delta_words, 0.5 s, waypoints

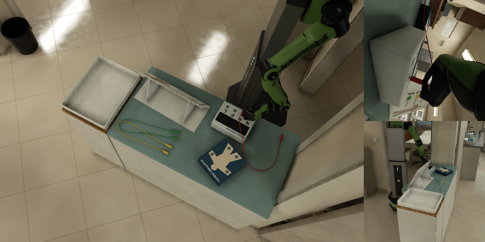R 391 1589 739, -88 27 39, -42 -8 -90, 0, tips 16 38 106, 19 52 108, 7 44 66, -10 41 58. Base. Camera 2526, 3 92 39, 100 -3 0

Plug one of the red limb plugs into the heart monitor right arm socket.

R down 8 near 1 tipaway 0t504517490i504484489m500501498r500501498 B500500500
